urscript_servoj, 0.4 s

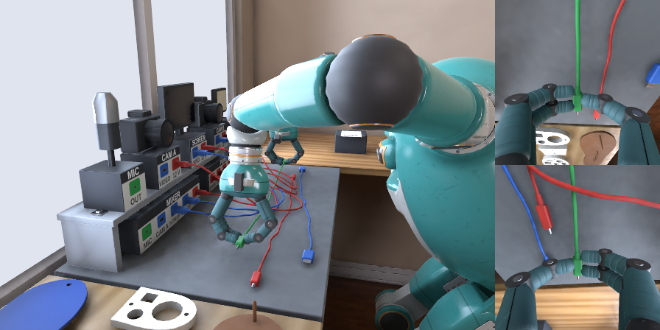R joints 124 72 -94 119 95 -85 74, 449 -211 31, -1 -19 -98, 100 -3 -1, 7, tips 0 -12 129, 12 12 130, -12 12 131. L joints 112 94 -86 124 90 -86 55, 432 343 31, 1 19 -98, -100 1 0, 7, tips 0 13 129, 12 -12 130, -12 -11 130. Torso joints 358. Base. Camera 258 913 346, 26 -93 -27, -96 -27 -1
servoj([2.1595, 1.2492, -1.6377, 2.0850, 1.6654, -1.4886, 1.2982]) # right
rq_move(240) # right
set_thumb([0.000, -0.012, 0.129]) # right
set_index([0.012, 0.012, 0.130]) # right
set_middle([-0.012, 0.012, 0.131]) # right
servoj([1.9567, 1.6461, -1.5026, 2.1685, 1.5723, -1.4982, 0.9546]) # left
rq_move(240) # left
set_thumb([0.000, 0.013, 0.129]) # left
set_index([0.012, -0.012, 0.130]) # left
set_middle([-0.012, -0.011, 0.130]) # left
set_torso([0.358])
set_base([0.000, 0.000, 0.0000])

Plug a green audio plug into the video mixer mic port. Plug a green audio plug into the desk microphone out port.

servoj([2.2410, 1.2773, -1.6308, 2.1100, 1.7416, -1.5306, 1.2976]) # right
rq_move(254) # right
set_thumb([0.000, 0.008, 0.114]) # right
set_index([0.012, -0.005, 0.119]) # right
set_middle([-0.012, -0.007, 0.119]) # right
servoj([2.0204, 1.6780, -1.4624, 2.1851, 1.6448, -1.5744, 0.9434]) # left
rq_move(255) # left
set_thumb([0.000, -0.007, 0.114]) # left
set_index([0.012, 0.005, 0.119]) # left
set_middle([-0.012, 0.005, 0.119]) # left
